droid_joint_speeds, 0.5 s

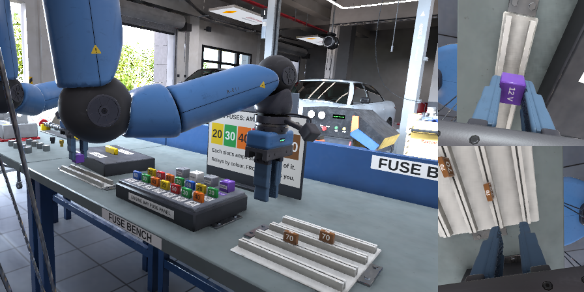R joints 17 -1 109 0 -108 -109, 407 -315 979, 0 0 -100, -100 -3 0, 24. L joints 35 -1 100 0 -99 -123, 366 416 927, 0 0 -100, 100 3 0, 29. Torso joints 840. Base. Camera -115 -655 1176, 73 66 -18, 68 -73 5

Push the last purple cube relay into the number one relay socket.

[0.00, 0.00, 0.00, 0.00, 0.00, 0.00, 0.75, -0.56, 0.01, 0.30, 0.00, -0.31, 0.57, 0.99, 0.000, 0.000, 0.000, 0.000]
